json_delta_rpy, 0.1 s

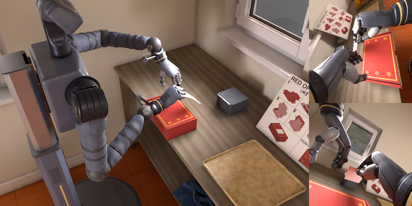R 535 -44 936, 86 18 -48, 49 -4 87, 0, tips 16 41 124, 17 53 125, 6 44 67, -10 42 59, -22 41 54. L 519 61 916, -3 5 -100, -47 88 6, 44, tips 15 -17 124, 21 -76 125, 4 -76 125, -12 -77 122, -28 -78 109. Base. Camera -63 -1022 1808, 33 71 -63, 89 -45 -5

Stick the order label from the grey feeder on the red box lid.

{"right": {"position": {"x": -22.5, "y": 4.1, "z": -2.6}}}
